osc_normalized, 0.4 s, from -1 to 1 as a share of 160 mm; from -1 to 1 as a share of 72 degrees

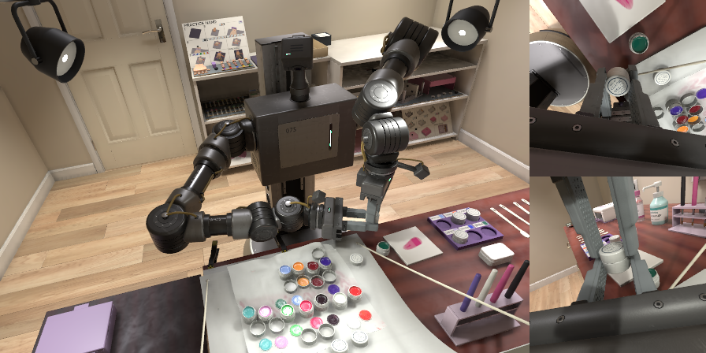R 517 14 61, 46 89 0, 89 -46 -2, 30. L 517 13 89, 0 0 -100, 69 -72 0, 30. Base. Camera 1029 -355 623, -81 17 -57, 26 96 -8

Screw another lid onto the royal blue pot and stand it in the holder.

[-0.001, 0.001, -0.003, 0.004, 0.003, -0.003, 0.20, 0.000, 0.000, 0.000, 0.000, 0.000, 0.000, 0.98, 0.000, 0.000, 0.000]
